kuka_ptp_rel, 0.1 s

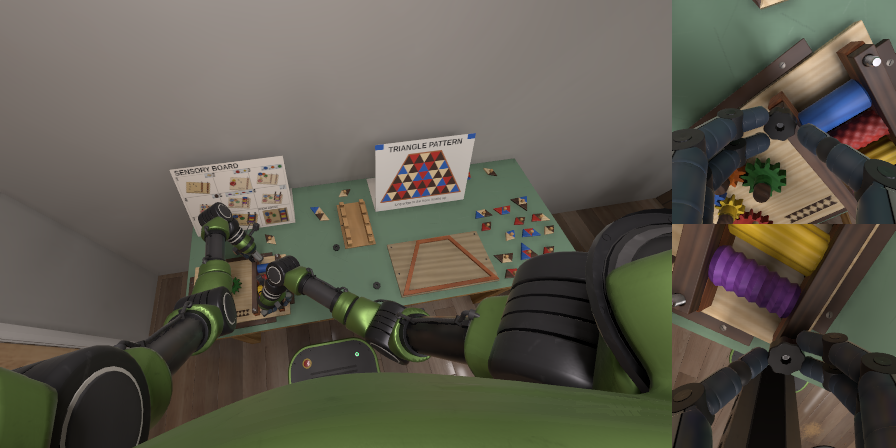R joints -48 9 68 41 -71 93, 327 154 81, 0 -1 -100, 55 -83 1, 21, tips 0 -20 145, 12 18 145, -12 19 146. L joints 8 20 57 25 -107 41, 519 238 98, 1 1 -100, -66 -75 -1, 21, tips 0 19 144, 12 -20 146, -12 -18 146. Torso joints 837. Base. Camera 98 -10 1025, 48 -8 -87, -16 -99 0

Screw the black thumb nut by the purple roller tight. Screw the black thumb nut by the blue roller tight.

R: PTP_REL {A1 -1.30, A2 -1.36, A3 1.64, A4 -5.22, A5 5.92, A6 12.30}
R: GRIP(5.1)
L: PTP_REL {A1 0.51, A2 -1.94, A3 2.06, A4 2.60, A5 5.71, A6 7.84}
L: GRIP(27.0)
